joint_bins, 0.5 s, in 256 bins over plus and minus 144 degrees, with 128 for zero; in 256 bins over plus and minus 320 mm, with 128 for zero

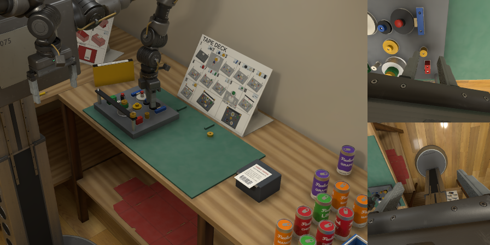R joints 130 7 -86 128 -69 35 -141, 317 -30 534, 0 0 -100, 0 -100 0, 110. L joints -21 96 -77 121 9 -25 -21, 51 540 120, 0 0 -100, 95 -33 0, 37. Torso joints 926. Base. Camera 1506 -687 1335, -59 57 -57, 70 72 0

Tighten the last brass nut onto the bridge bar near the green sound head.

128 128 128 128 128 128 128 255 140 122 144 112 99 140 174 86 128 128 128 128
